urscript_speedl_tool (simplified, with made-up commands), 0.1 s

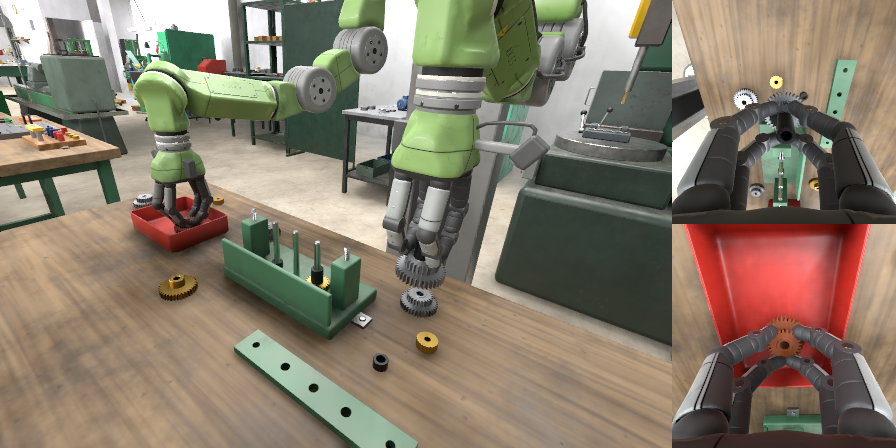R -300 303 626, 0 100 0, 61 0 79, 15, tips 19 -14 146, 18 17 146, -18 7 144, -18 -5 144. L 103 184 324, 0 100 0, -62 0 -79, 9, tips 20 11 146, 18 -14 146, -18 -5 143, -18 7 144. Base. Camera 1176, 1 44 90, 100 -3 0

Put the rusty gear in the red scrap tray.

right: speedl(in_tool([-0.001, 0.001, 0.010, -0.01, 0.00, -0.09]), a=5)
right: rq_move(255)
right: set_thumb([0.010, -0.120, 0.080])
right: set_index([-0.020, 0.170, 0.120])
right: set_middle([-0.020, 0.091, 0.051])
right: set_ring([-0.020, -0.080, 0.050])
left: speedl(in_tool([0.000, 0.000, 0.000, 0.00, 0.00, 0.00]), a=5)
left: rq_move(255)
left: set_thumb([0.000, 0.000, 0.000])
left: set_index([0.000, 0.000, 0.000])
left: set_middle([0.000, 0.000, 0.000])
left: set_ring([0.000, 0.000, 0.000])
set_base([0.000, 0.000, 0.00])
